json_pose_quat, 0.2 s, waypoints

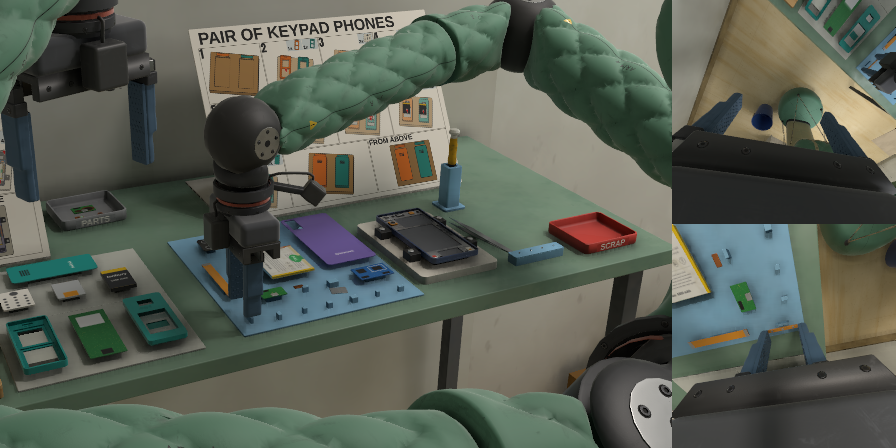R 637 56 34, 0 0 -100, -92 40 0, 39. L 550 329 302, 0 0 -100, 0 -100 0, 110. Camera -111 798 604, 58 -71 -41, -77 -64 3
{"right": {"position": [0.637, 0.056, 0.034], "rotation": [0.001, -0.549, 0.836, 0.002], "gripper": 0.039}, "left": {"position": [0.550, 0.329, 0.302], "rotation": [0.000, 1.000, 0.000, -0.001], "gripper": 0.110}}

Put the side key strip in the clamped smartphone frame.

{"right": {"position": [0.634, 0.032, 0.058], "gripper": 0.037}, "left": {"rotation": [-0.001, 1.000, 0.000, 0.000]}}
